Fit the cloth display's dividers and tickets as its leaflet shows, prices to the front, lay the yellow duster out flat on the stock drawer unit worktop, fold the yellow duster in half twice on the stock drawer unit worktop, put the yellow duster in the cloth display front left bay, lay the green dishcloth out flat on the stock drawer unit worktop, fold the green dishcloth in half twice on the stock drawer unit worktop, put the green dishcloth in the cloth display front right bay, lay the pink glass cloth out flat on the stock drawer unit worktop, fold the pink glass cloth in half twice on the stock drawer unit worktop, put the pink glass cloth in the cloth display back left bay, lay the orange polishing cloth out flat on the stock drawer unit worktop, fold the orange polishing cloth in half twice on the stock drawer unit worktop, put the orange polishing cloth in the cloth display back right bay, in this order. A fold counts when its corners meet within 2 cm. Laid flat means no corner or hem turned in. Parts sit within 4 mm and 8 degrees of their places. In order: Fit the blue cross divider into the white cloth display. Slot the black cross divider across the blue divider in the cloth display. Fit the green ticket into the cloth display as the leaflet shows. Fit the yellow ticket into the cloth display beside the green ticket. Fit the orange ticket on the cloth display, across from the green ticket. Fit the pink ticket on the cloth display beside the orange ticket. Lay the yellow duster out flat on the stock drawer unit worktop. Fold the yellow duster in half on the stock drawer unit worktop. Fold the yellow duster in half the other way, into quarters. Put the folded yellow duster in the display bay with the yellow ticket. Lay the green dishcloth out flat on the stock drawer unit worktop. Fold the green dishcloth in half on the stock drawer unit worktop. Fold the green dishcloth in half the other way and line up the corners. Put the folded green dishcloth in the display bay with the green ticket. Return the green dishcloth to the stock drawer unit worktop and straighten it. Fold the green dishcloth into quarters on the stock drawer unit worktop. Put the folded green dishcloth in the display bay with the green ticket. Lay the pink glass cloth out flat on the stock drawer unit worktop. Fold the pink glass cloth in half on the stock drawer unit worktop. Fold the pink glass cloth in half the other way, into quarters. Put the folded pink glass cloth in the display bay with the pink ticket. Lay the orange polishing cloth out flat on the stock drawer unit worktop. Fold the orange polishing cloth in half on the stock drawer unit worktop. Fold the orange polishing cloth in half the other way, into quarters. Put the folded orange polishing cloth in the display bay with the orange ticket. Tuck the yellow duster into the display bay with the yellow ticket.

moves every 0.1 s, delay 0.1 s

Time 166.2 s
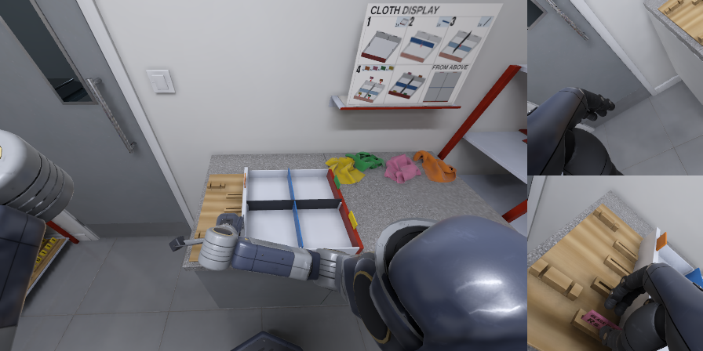C545 R471645327498600508494491599019t515530624i524564625m506564625r490540566l479539559e545629296 L379596258501600500513500401096t515512623i521394624m504394625r487393622l472396602e429539285 E474544

R501505500
R500506499
R500505499
R501504499
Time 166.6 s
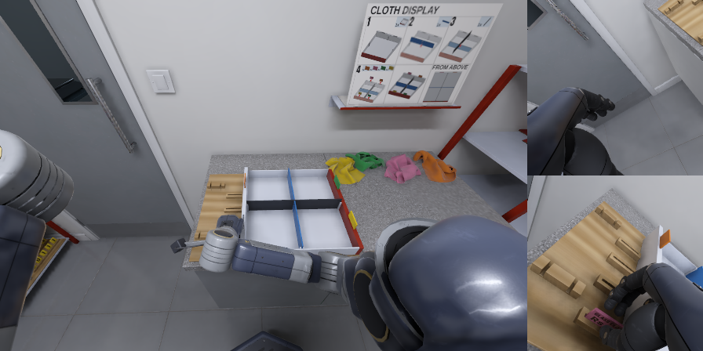C545 R471648327498600508494491599018t515530624i524563625m506563625r490540566l479539559e546630295 L379596258501600500513500401096t515512623i521394624m504394625r487393622l472396602e429539285 E474544

R501503499
hold
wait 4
R502500500
hold
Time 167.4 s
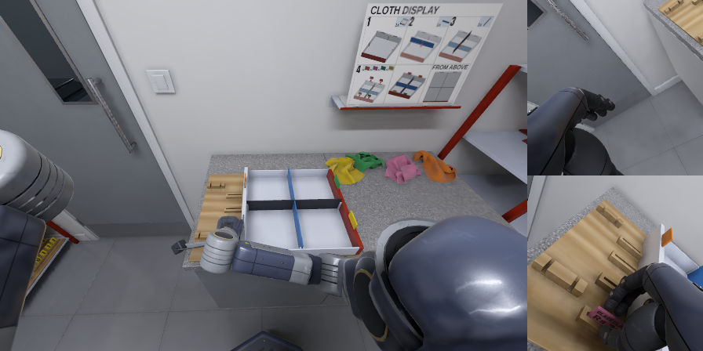C545 R471649327498600508494491599018t515530624i524563625m506563625r490540566l479539559e546630294 L379596258501600500513500401096t515512623i521394624m504394625r487393622l472396602e429539285 E474544

hold
hold
Rt500505500i500495500m500496500
hold
Rt500505500i500494500m500496500
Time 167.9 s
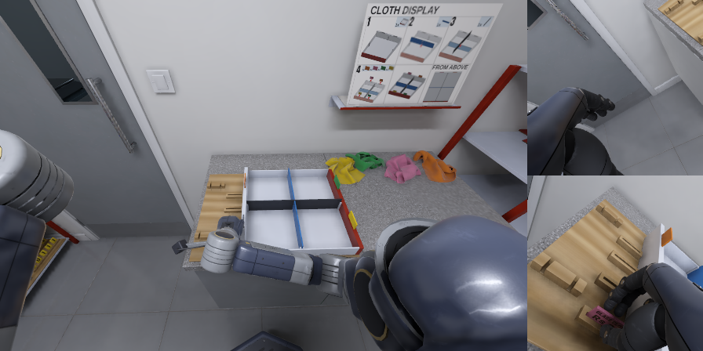C545 R471649327498600508494491599011t515534624i524560626m506560625r490540566l479539559e547630294 L379596258501600500513500401096t515512623i521394624m504394625r487393622l472396602e429539285 E474544

Rt500505500i500494500m500496500
Rt500505500i500494500m500496500
Rt500505500i500494500m500496501
Rt500500499i500498499m500496500
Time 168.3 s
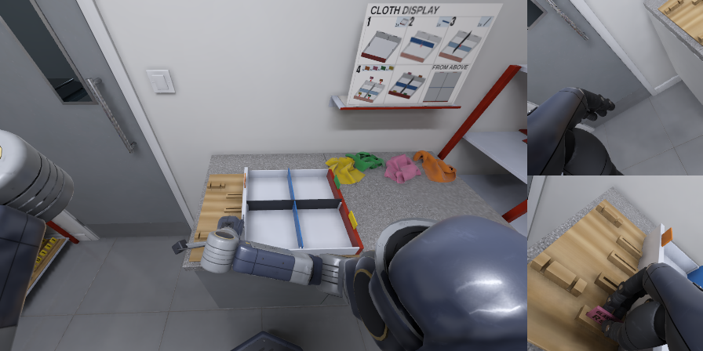C545 R471649327498600509494491599002t515538625i524554626m506556625r490540566l479539559e547630294 L379596258501600500513500401096t515512623i521394624m504394625r487393622l472396602e429539285 E474544

Rt500500499m500495500
Rt501513496i498492497m500496497
Rt503528489i497486495m499491494r500500497l500500498
Rt505539481i495481492m499486491
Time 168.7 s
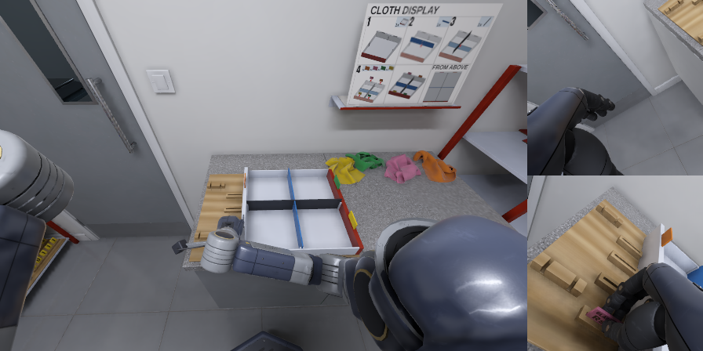C545 R471649327498600508494491599000t515539624i525553626m506553625r490540565l479539559e547630294 L379596258501600500513500401096t515512623i521394624m504394625r487393622l472396602e429539285 E474544

Rt505537480i494479491m499484491r500500497l501500497
Ri493479490r500500497
R501499499m501484490l501500498
R501497499r500500497l500500498
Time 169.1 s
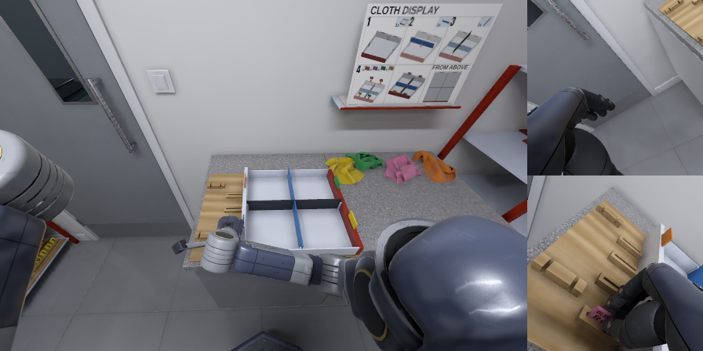C545 R471649327498600508494491599000t515540624i524553626m505553625r490540561l480539556e547630294 L379596258501600500513500401096t515512623i521394624m504394625r487393622l472396602e429539285 E474544

R501496499l500500498
R501494499r500501497l500500498
R501493499
R501493500m498485491r500501498l500501498
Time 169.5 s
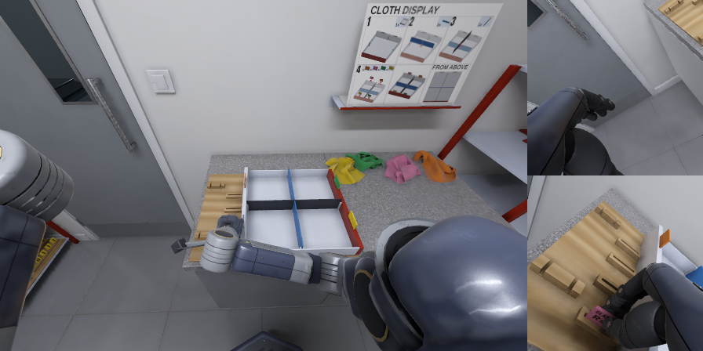C545 R471647327498600509494491599000t515540624i524553626m506553625r490541559l479539554e546630295 L379596258501600500513500401096t515512623i521394624m504394625r487393622l472396602e429539285 E474544

R501494499
R501494499
R501495500m496484491r499501499l500501499
R501497500
